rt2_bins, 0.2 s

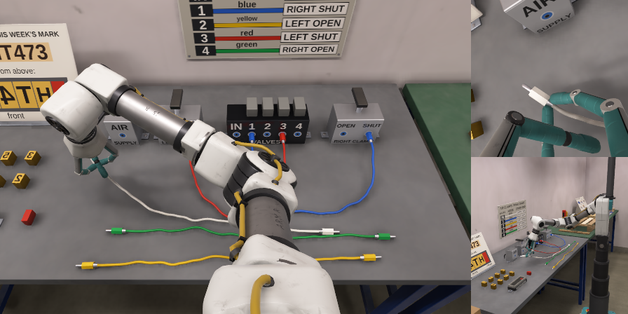R 605 109 928, 34 21 -92, -79 -46 -40, 34, tips 0 53 154, 9 2 199, -8 2 200. Base. Camera 40 -193 1594, 62 -7 -78, -13 -99 -2

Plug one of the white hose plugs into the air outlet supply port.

0 139 124 126 127 129 99 227 128 128 128 128 128 128 128 128 128 128 128 128
